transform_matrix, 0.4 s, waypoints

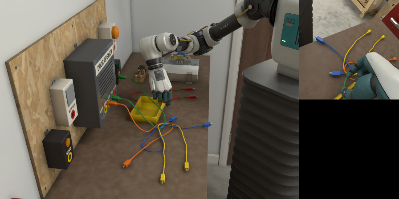R 346 -322 83, -19 -13 -97, 34 92 -19, 12, tips 15 28 124, 15 66 125, 6 43 74, -10 40 66, -21 39 60. Base. Camera 1027 534 700, -50 -71 -49, -81 58 -2
matrix: -0.923 0.337 -0.189 0.346 0.363 0.923 -0.129 -0.322 0.131 -0.188 -0.974 0.083; gripper: 0.012; thumb: 0.015 0.028 0.124; index: 0.015 0.066 0.125; middle: 0.006 0.043 0.074; ring: -0.010 0.040 0.066; little: -0.021 0.039 0.060
base: 0.000 0.000 0.000

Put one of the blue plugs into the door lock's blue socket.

matrix: -0.998 -0.067 -0.002 0.347 -0.067 0.998 0.003 -0.294 0.002 0.003 -1.000 0.058; index: 0.016 0.067 0.125
